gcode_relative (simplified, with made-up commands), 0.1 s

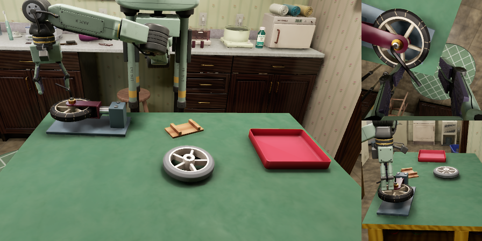R 604 -368 142, 0 0 -100, 22 -97 0, 70. Base. Camera 1481 -32 486, -87 11 -48, 10 99 4

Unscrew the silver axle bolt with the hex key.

G91 G1 X20.1 Y-2.5 Z0.1 A0.1 B0.1 C-0.3 S69.6
